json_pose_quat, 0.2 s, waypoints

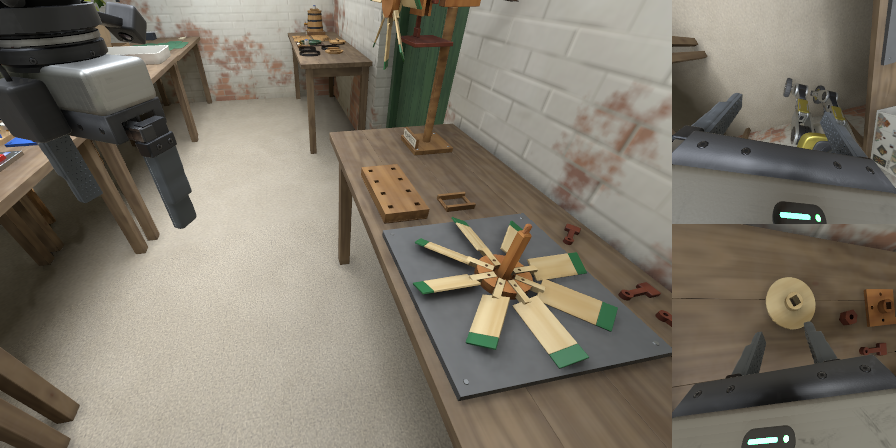R 392 -481 95, 2 -57 -82, -73 -57 37, 55. L 278 293 376, 0 0 -100, 0 -100 0, 110. Base. Camera 121 29 540, 73 26 -63, 34 -94 0
{"right": {"position": [0.392, -0.481, 0.095], "rotation": [0.270, 0.875, -0.380, 0.130], "gripper": 0.055}, "left": {"position": [0.278, 0.293, 0.376], "rotation": [0.000, -1.000, 0.000, 0.000], "gripper": 0.110}, "base": [0.000, 0.000, 0.000]}

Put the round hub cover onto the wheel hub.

{"right": {"position": [0.388, -0.521, 0.073], "rotation": [0.262, 0.699, -0.625, 0.228]}}
